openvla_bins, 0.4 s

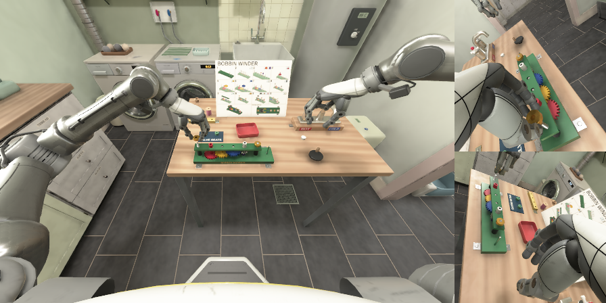R 303 -99 503, 0 67 75, -82 -43 38, 32, tips 15 27 135, 26 75 136, 6 75 135, -11 44 71. L -117 -57 574, 0 69 73, -100 4 -3, 18, tips 16 -32 134, 26 -67 136, 7 -67 135, -11 -46 61. Base. Head 0 48. Camera 511, 0 -67 -75

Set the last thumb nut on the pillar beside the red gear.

128 128 128 128 128 128 78 128 128 128 128 128 128 128 128 128 128 128 128 128 131 133 126 130 128 8 128 128 128 128 128 128 128 128 128 128 128 128 128 128 128 128 128
